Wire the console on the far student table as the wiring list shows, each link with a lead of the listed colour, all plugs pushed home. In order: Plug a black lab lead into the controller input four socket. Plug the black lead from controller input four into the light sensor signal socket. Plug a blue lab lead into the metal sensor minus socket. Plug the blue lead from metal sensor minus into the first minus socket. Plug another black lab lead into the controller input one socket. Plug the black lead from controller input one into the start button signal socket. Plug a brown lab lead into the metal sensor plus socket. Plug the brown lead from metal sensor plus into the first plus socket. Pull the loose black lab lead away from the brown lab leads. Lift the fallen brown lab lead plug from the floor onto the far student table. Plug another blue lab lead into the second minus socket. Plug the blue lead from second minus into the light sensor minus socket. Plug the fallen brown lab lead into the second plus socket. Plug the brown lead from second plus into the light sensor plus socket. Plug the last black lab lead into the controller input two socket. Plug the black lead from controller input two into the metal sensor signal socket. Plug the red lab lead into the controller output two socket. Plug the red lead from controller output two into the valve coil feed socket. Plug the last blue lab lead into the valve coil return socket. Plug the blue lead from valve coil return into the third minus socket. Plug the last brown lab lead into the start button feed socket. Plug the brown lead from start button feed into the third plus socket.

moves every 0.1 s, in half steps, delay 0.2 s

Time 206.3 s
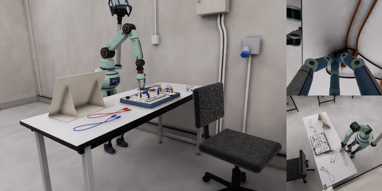C514 R492606763500600500556500417000t500494647i507504647m495505647e467462777

hold
hold
hold
hold
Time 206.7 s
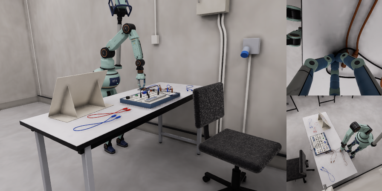C514 R492606763500600500556500417000t500494647i507504647m495505647e467462777

hold
hold
hold
Rt500515492m517489488
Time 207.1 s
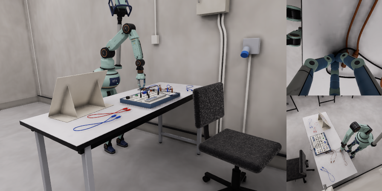C514 R492606763500600500556500417000t500494647i507504647m495505647e467462777

R500498500t500509494i487492491m511492491
Rt500497498i498499497m499499497
R500498500t500489499i507504499m491503499
Rt500489500i508505500m490504500
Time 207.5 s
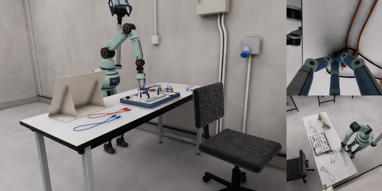C514 R492606763500600500556500417000t500494647i507504647m495505647e467462777

R502500501500502500500t500490500i508506500m490504500
R502500501500510500500t500496501i504503501m495502501
R504502502500516500500t500499500i501501500m498501500
R504504502500512500500t500501500m501500500
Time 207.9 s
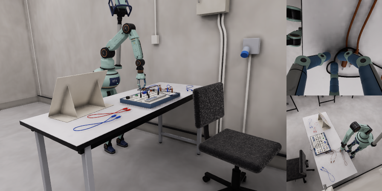C514 R492606763500600500554500416019t500482646i515509646m485509646e467461777

R503504504
R501504503t500501500
hold
hold
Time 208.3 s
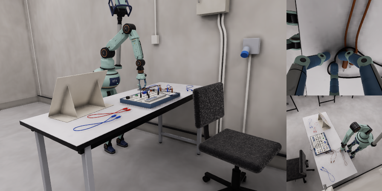C514 R493606763500600500548500412020t500482647i515509646m485509646e468462777

hold
hold
hold
R499502497t500505500i496498500m503498500
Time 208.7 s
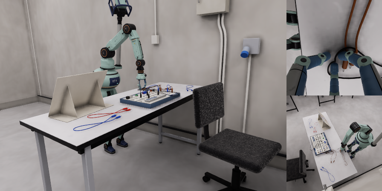C514 R493607763500600500548500412019t500483647i515509646m485509646e468462777

R497502496
R497502496t500505500i496498500m503498500
Rt500505500i496498500m504497500
Rt500505500i496498500
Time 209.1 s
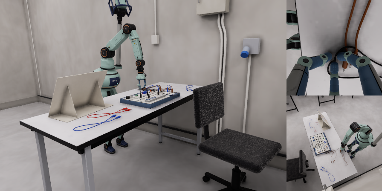C514 R493607763500600500548500412012t500487647i512507646m487508646e468462777

Rt500505500i496498500m504497500
Rt500505500i496497500m504498500
Rt500505500i496497500m505497500
Rt500506499i495497499m505497499
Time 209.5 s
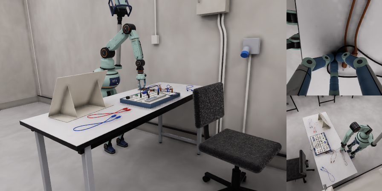C514 R493607763500600500548500412005t500491647i510506647m490506647e468462777

Rt500507499i494496499m506496499
R500502500t500503498i497498498m507496498
R500496500i498498498m508496498
R497488501t500506497i495497497m505497497
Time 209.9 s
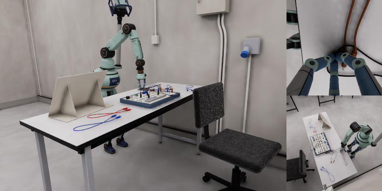C514 R492606763500600500548500412003t500493648i509506648m491505648e467462777

R494476499t500509497i491494496m509495495
R489466494t500513495i487492493m512493492
R487462491t500514493i485490491m515491490
R482462486t500513493i485490491
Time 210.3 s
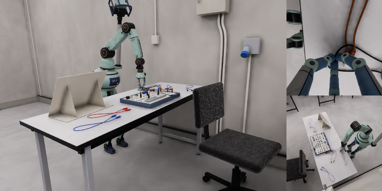C514 R492602762500600500548500412002t500493648i509506648m492505649e466460778

R481466484
R488480489
hold
hold
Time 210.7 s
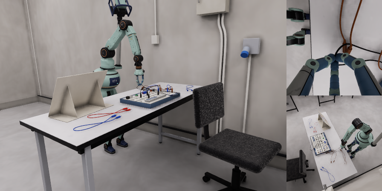C514 R488595760500600500548500412001t500494648i508506648m492506649e460453779

hold
R500498500
hold
hold
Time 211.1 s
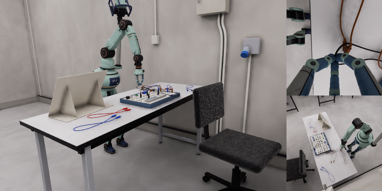C514 R488595759500600500548500412001t500494648i508506648m492506649e459453779

hold
hold
R489500490
R478500482500502500500
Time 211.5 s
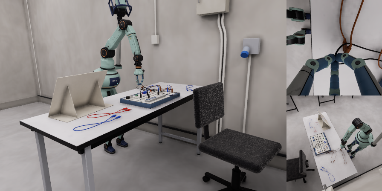C514 R488594759500600500548500412001t500494648i508506648m492506649e459452779

R472498476500506500500
R471498474500510500500
R464498465500512500500
R454500458500510500500
